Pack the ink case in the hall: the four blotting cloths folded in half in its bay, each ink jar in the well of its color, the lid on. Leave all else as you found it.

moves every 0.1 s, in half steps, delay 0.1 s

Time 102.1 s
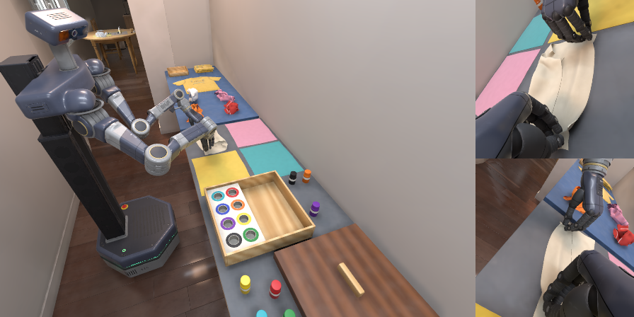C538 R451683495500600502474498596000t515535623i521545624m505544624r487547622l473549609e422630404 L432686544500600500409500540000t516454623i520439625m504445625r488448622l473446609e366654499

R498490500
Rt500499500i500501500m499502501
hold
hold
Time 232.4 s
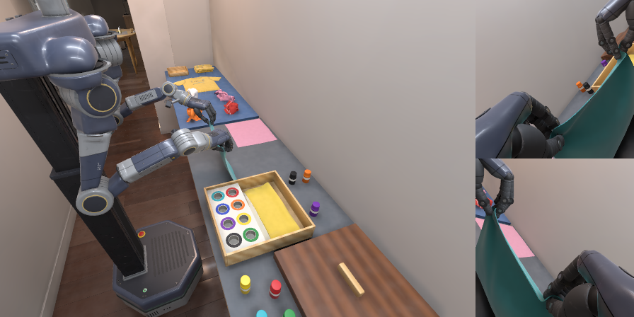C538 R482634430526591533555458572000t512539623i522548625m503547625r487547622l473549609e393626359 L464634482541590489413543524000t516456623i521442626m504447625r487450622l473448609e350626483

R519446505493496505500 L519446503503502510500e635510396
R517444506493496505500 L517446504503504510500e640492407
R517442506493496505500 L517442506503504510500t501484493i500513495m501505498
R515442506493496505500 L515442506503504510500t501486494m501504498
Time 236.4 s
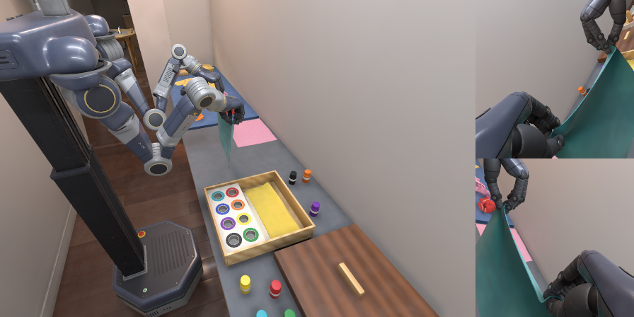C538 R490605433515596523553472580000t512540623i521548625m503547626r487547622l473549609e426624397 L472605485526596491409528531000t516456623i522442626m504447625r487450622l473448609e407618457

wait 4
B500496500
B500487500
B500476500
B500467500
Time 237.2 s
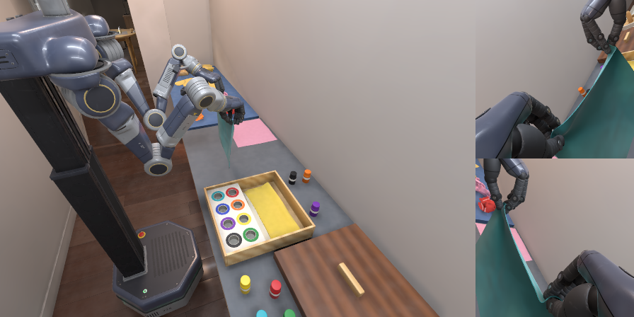C538 R491605432515596523553473581000t512540623i521548625m503547626r487547622l473549609e426624395 L473606484526596490409528531000t516456623i522442626m504447625r487450622l473448609e408618455

R502500486 B500458500
B500450500
L497498496 B500444500
B500440500
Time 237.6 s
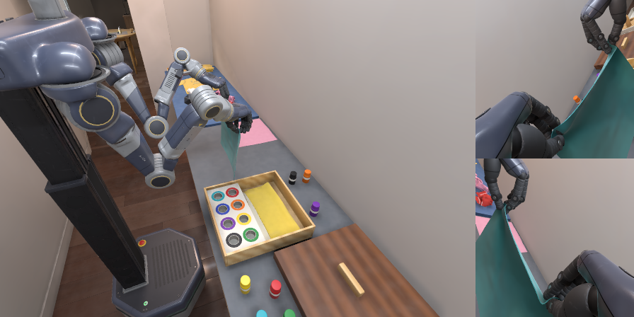C538 R498605414515596523553472580000t512540623i521548625m503547626r487547622l473549609e433624378 L480605466526596490409528531000t516456623i522442626m504447625r487450622l473448609e414618438

B500438500
B500438500
B500439500
B500441500
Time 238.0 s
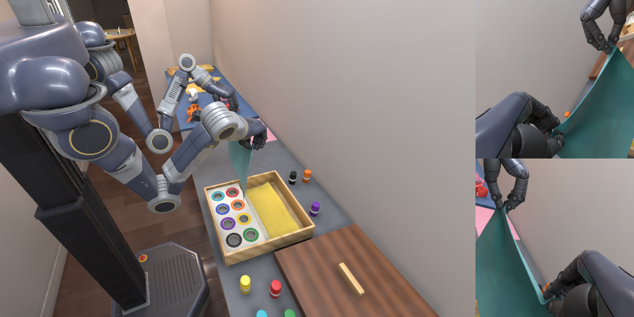C538 R509605386515596523553472580000t512540623i521548625m503547626r487547622l473549609e445624347 L491605438526596491409528531000t516456623i522442626m504447625r487450622l473448609e426618407

B500446500
B500453500
B500461500
L495500507500500500500 B500470500
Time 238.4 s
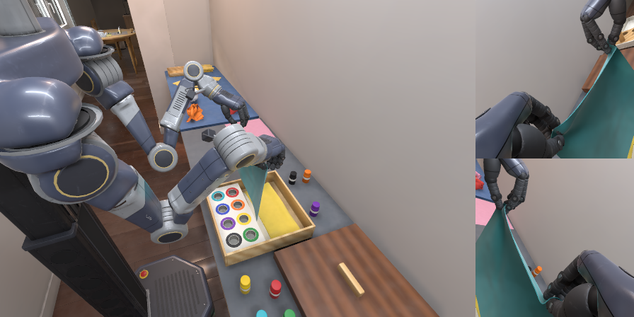C538 R517606364515596523553472580000t512540623i521548625m503547626r487547622l473549609e453624328 L499605416526596491409528531000t516456623i522442626m504447625r487450622l473448609e434618388

B500480500
B500491500
hold
hold
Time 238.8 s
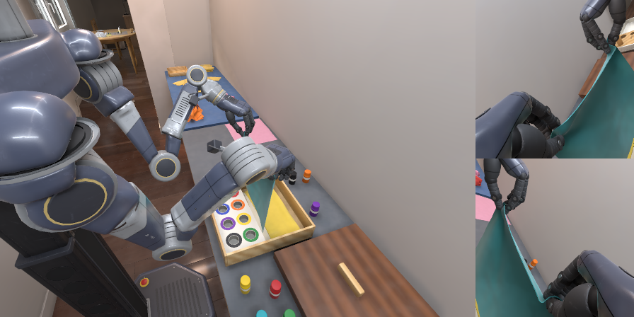C538 R520606357515596523553472580000t512540623i521548625m503547626r487547622l473549609e455624323 L502605409526596491409527531000t516456623i522442626m504447625r487450622l473448609e436618383

hold
hold
hold
hold
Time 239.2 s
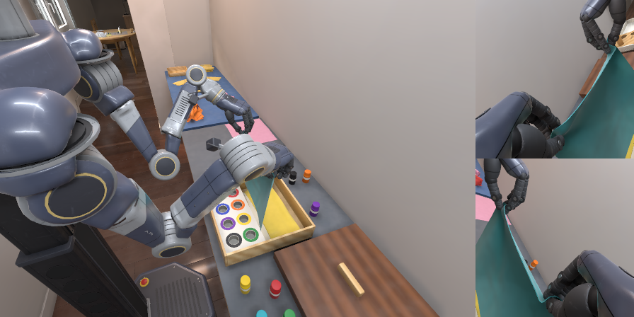C538 R519605359515596523553472580000t512540623i521548625m503547626r487547622l473549609e455624323 L501606411526596491409528531000t516456623i522442626m504447625r487450622l473448609e436618383

hold
hold
hold
hold
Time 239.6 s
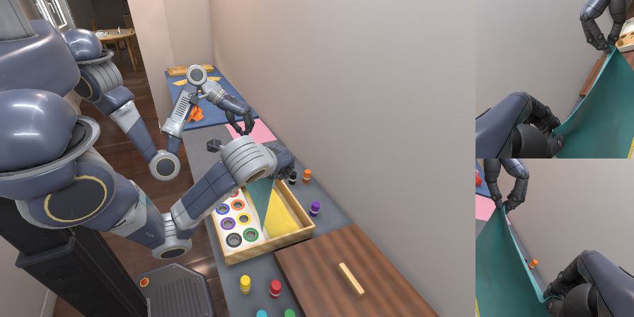C538 R520605358515596523553472580000t512540623i521548625m503547626r487547622l473549609e455624323 L502605410526596491409528531000t516456623i522442626m504447625r487450622l473448609e436618383

hold
hold
hold
hold
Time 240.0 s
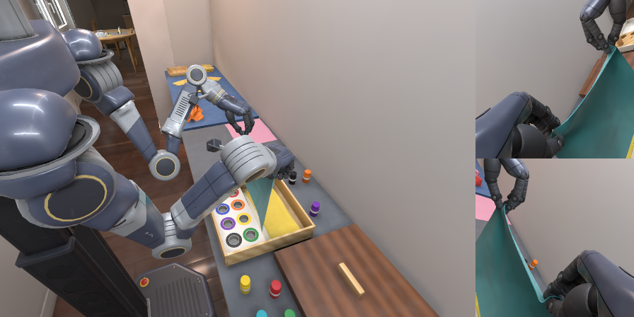C538 R520605358515596523553472580000t512540623i521548625m503547626r487547622l473549609e455624323 L502605410526596491409528531000t516456623i522442626m504447625r487450622l473448609e436618383

hold
hold
hold
hold
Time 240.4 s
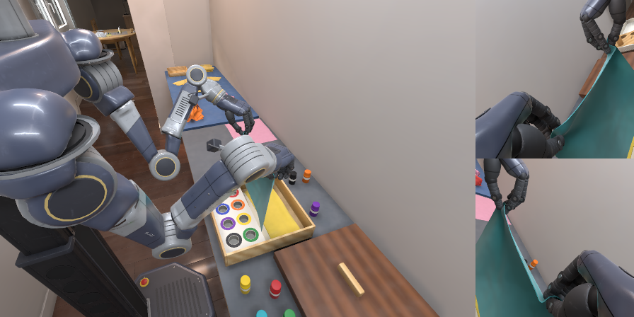C538 R519605358515596523553472580000t512540623i521548625m503547626r487547622l473549609e455624323 L502605410526596491409528531000t516456623i522442626m504447625r487450622l473448609e436618383

hold
hold
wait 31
R505498503500498500500 L500500500500498500500
R511500506500496500500 L502500502500496500500
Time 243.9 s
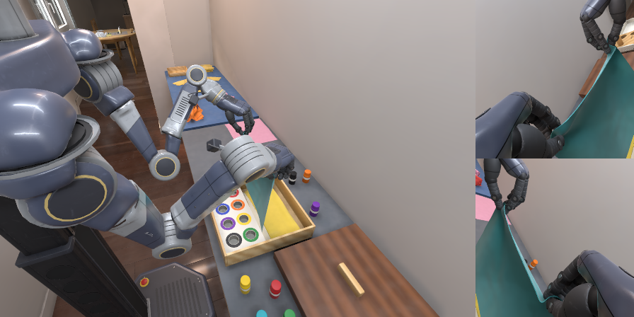C538 R520605358515596523553472580000t512540623i521548625m503547626r487547622l473549609e455624323 L502605410526596491409528531000t516456623i522442626m504447625r487450622l473448609e436618383

R520502511498492500500 L505504505500492500500
R526502514498490500500 L507506507502490502500
R526504514498490500500 L507510507502490502500
R524508513498492500500 L507516505500492502500
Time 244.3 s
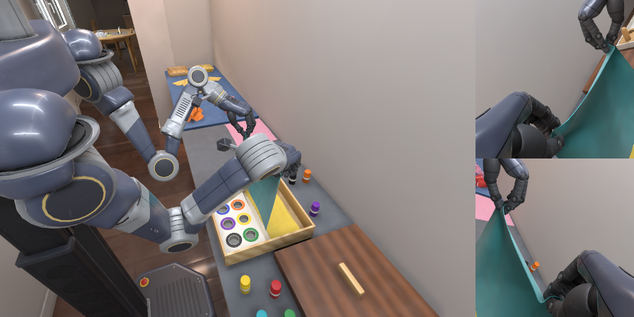C538 R525606361513596523548474584000t512540623i521548625m503547626r487547622l473549609e459622325 L503607412526596493407526526000t516456623i522442626m504447625r487450622l473448609e435618382

R515516508498494500500 L505524503500496502500
R505522503498498500500 L500528502500498502500
R500528502496500501500 L498532500501498504500
R498530502 L498532500
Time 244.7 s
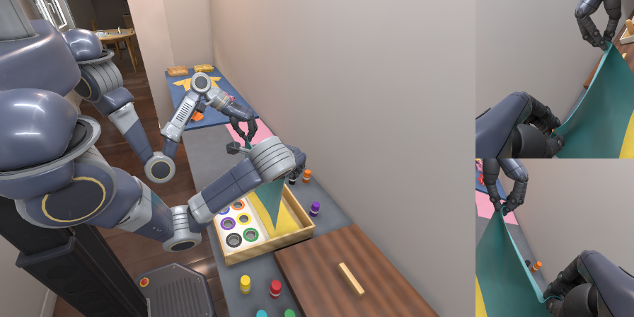C538 R528611363511597521545476586000t512540623i521548625m503547626r487547622l473549609e460622325 L504613412523597494406524523000t516456623i522442626m504447625r487450622l473448609e431621383

R500532500498500502500 L498532500502500502500
R500532498498500502500 L498532500502500502500
R500532500498500500500 L498530498500500502500
R498532500496500501500 L498530498500500502500
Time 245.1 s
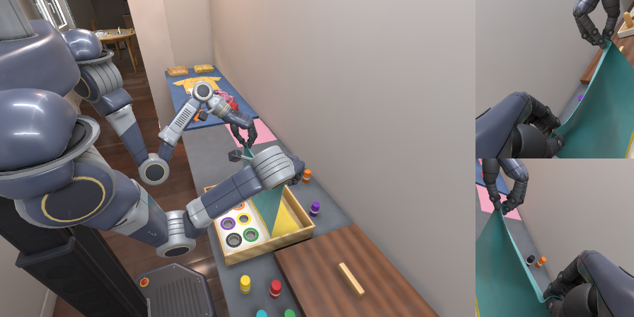C538 R528619363510598520545478586000t512540623i521548625m503547626r487547622l473549609e456624322 L505621412522598495405522523000t516456623i522442626m504447625r487450622l473448609e425623384

R498524498 L498524500500500502500
R498518498 L498516500500500502500
R498508500 L498508500
hold
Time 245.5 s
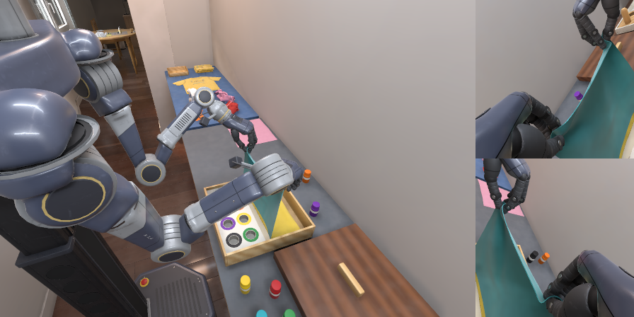C538 R528623363510598518545479587000t512540623i521548625m503547626r487547622l473549609e455625321 L505625412520598495405521523000t516456623i522442626m504447625r487450622l473448609e423624384

hold
hold
hold
hold
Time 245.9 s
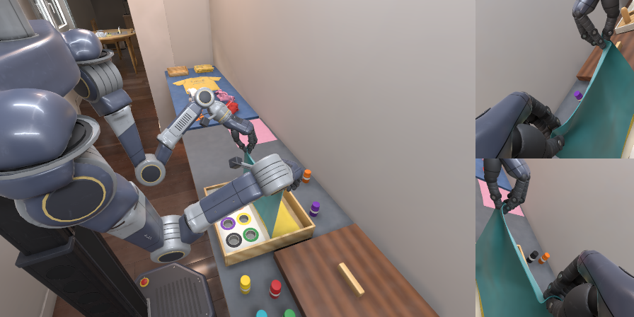C538 R528623363510598518545479587000t512540623i521548625m503547626r487547622l473549609e454625321 L505625412520598495405521523000t516456623i522442626m504447625r487450622l473448609e422624384

R498498498
hold
hold
hold
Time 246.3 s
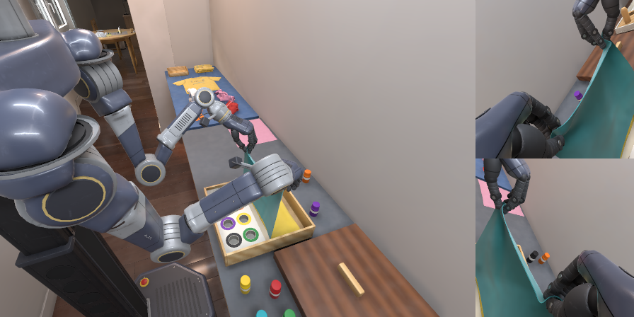C538 R528623363510598518545479587000t512540623i521548625m503547626r487547622l473549609e454625321 L505625412520598495405521523000t516456623i522442626m504447625r487450622l473448609e422624384

hold
hold
hold
hold
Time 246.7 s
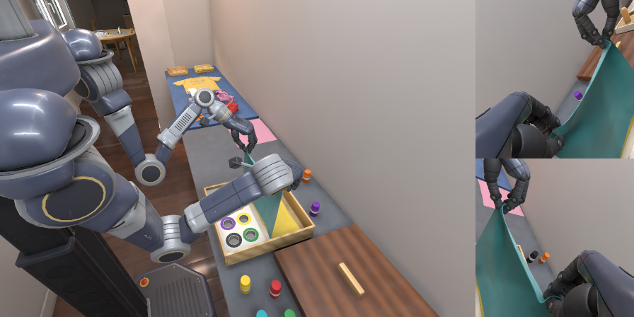C538 R528623363510598518545479587000t512540623i521548625m503547626r487547622l473549609e454625321 L505625412520598495405521523000t516456623i522442626m504447625r487450622l473448609e422624384

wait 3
R498506498 L498506500
R498514498 L498514500
R500520500 L502520502e493502497
R504524501 L506524501e495500497
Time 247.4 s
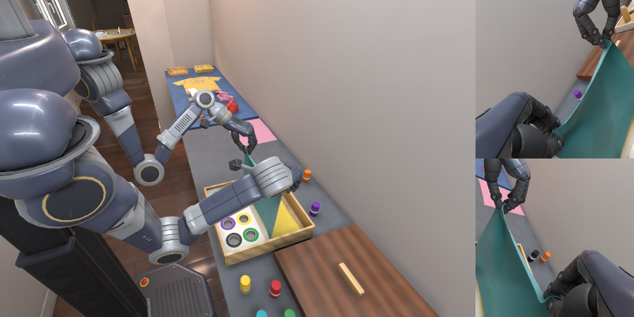C538 R528626363510598518545479587000t512540623i521548625m503547626r487547622l473549609e453625319 L505628413520598495405521523000t516456623i522442626m504447625r487450622l473448609e421625384

R513522504 L515522504
R517514506498502500500 L522514509500502500500
R521506507 L526506510502502502500
R522504509 L528504510
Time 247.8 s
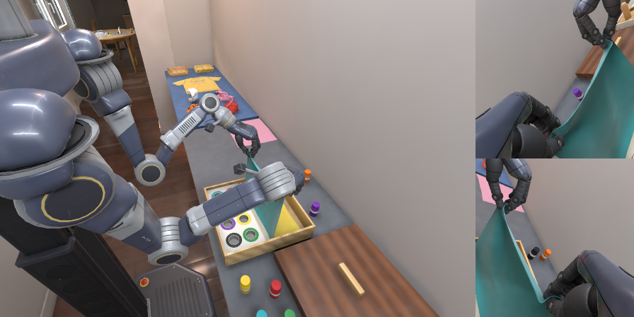C538 R531629364510598518546480587000t512540623i521548625m503547626r487547622l473549609e453625320 L509631414520598495405521524000t516456623i522442626m504447625r487450622l473448609e422624384

R521504507498502500500 L528504510500502502500
R521504505 L525504508
R519508507498502500500 L523508509
R517514508 L523514509502502500500
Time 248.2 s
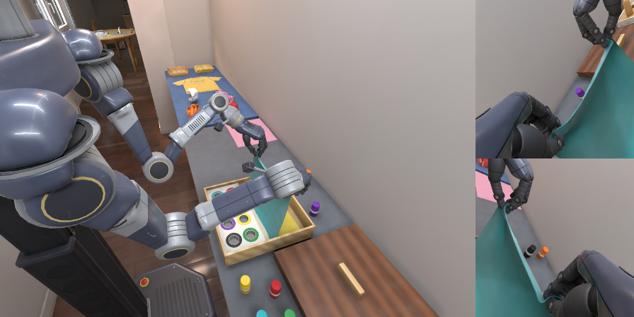C538 R537631366509598516547481586000t512540623i521548625m503547626r487547622l473549609e457624322 L515632416518598495405519525000t516456623i522442626m504447625r487450622l473448609e429622384

R515518506498502500500 L522518509502502502500
R515520504 L519520507
R515522504500502500500 L519522505
R515522504500502500500 L519522505500502500500
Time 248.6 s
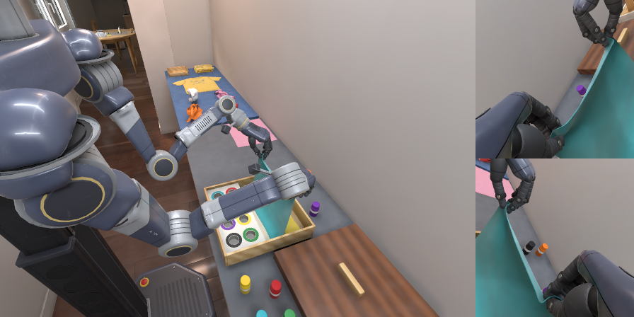C538 R540635367509598515548482586000t512540623i521548625m503547626r487547622l473549609e458623323 L520637418517598495405518526000t516456623i522442626m504447625r487450622l473448609e433620385

R515522504498502500500 L517522508500502502500
R513524506498502500500e506494511 L517522508
R513524506498502500500 L515524506502502502500
R511522505 L513522506
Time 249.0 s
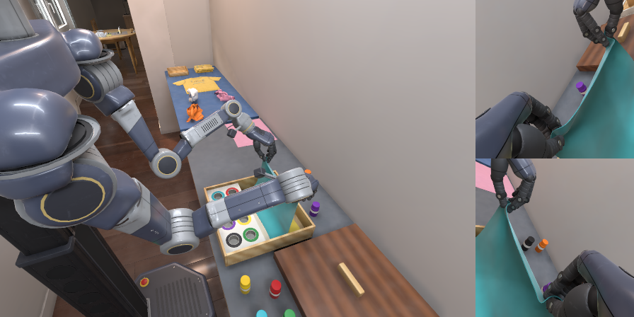C538 R544641369508599514550484585000t512540622i521548625m503547626r487547622l473549609e459622324 L525642419516599495405516527000t516456623i522442626m504447625r487450622l473448609e436619386

R508518501 L511518505
R504514501500502500500 L506512501500500500500
L502506500
L498502500
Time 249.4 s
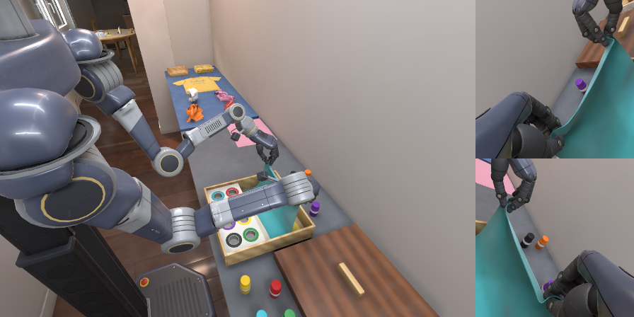C538 R546644369508599514550484585000t512540622i521548625m503547626r487547622l473549609e460622325 L527646420515599495405516528000t516456623i522442626m504447625r487450622l473448609e437618387

hold
hold
hold
hold
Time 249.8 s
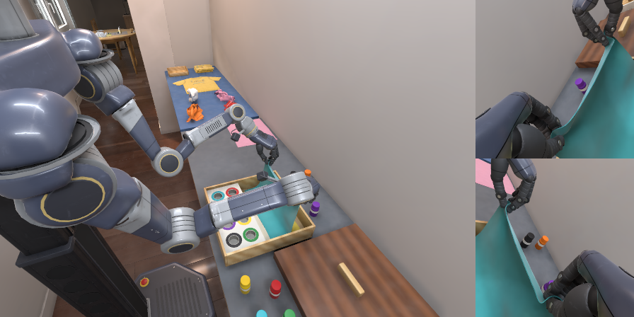C538 R546644369508599514550484585000t512540622i521548625m503547626r487547622l473549609e460622324 L527646420515599495405516528000t516456623i522442626m504447625r487450622l473448609e437618387

hold
R504502501 L504502501500502500500
R510508503 L511506505e518490499
R515514504498500500500 L517512508
R519518505498502500500 L521518507
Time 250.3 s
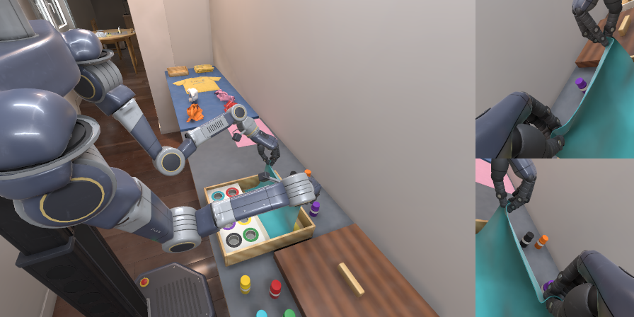C538 R548646370508599513551485585000t512540622i521548625m503547626r487547622l473549609e461621325 L530648421515599495405516529000t516456623i522442626m504447625r487450622l473448609e440617387

R519520505498502500500 L519522507502502502500
R515522506498502500500 L517522506502502502500
R511524505498502500500 L515526504500502502500
R506528501496500503500 L508530503501500504500
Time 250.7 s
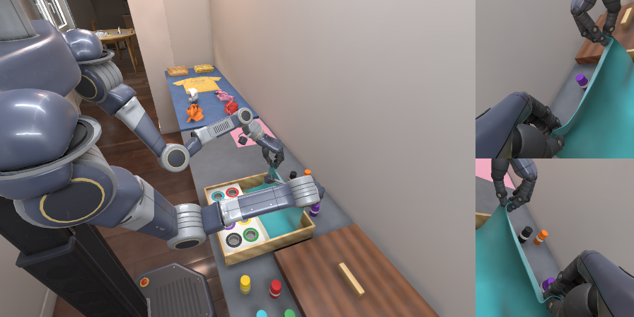C538 R552651371507599512552486584000t512540622i521548625m503547626r487547622l473549609e463620326 L534653422513599496406514530000t516456623i522442626m504447625r487450622l473448609e442615389

R502532500496500503500 L502530500503500504500
R496532499494500501500 L496530499503500504500
R489530495494500503500 L490528497503500506500
R483528496494500503500 L485526496503500508500
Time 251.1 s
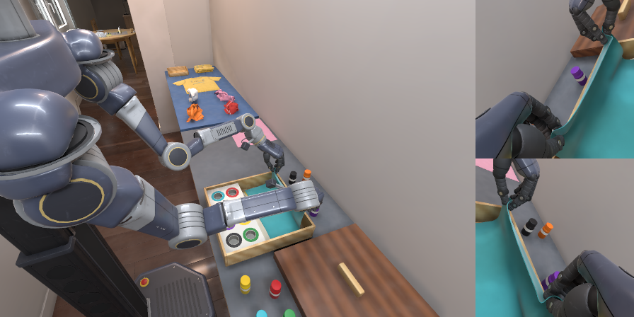C538 R552659371505600508552491585000t512540622i521548625m503547626r487547622l473549609e464620326 L534661422509600497405510530000t516456623i522442626m504447625r487450622l473448609e443615390

R481526495494500503500 L483524494503500506500
R479524493494500503500 L481524493503500506500
R477522491494500503500 L478522491501500506500
R475520492494500503500 L477518491501500506500
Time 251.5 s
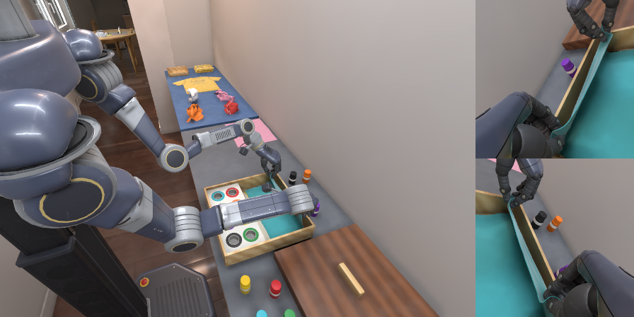C538 R548664370503600504552495585000t512540622i521548625m503547626r487547622l473549609e462621325 L531666421505600499405505531000t516456623i522442626m504447625r487450622l473448609e441616390

R473518492494500503500 L475516492503500506500
R472518490494500503500 L475516492503500506500
R472518490494500503500 L475516492
R473520492494500503500 L473518492501500506500
